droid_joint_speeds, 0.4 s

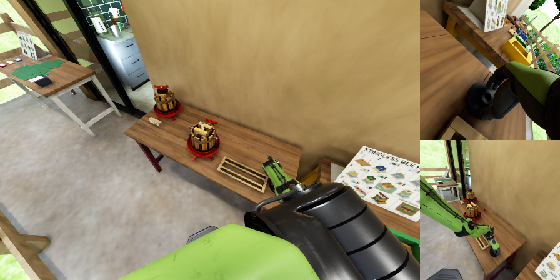R joints 7 30 37 -71 122, 234 -544 25, -6 2 -100, -69 -72 3, 52, tips 15 13 124, 24 80 125, 7 80 125, -10 40 66. Torso joints 934. Base. Head -23 53. Camera 119 -29 901, 56 -24 -80, -39 -92 0

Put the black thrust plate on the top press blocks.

[0.02, -0.01, -0.05, 0.03, -0.01, 0.55, 0.000, 0.013, 0.000, 0.000, -0.013, 0.000, 0.000, -0.011, 0.000, 0.000, 0.000, 0.000, 0.000, 0.000, 0.000, 0.000, 0.00, 0.00]
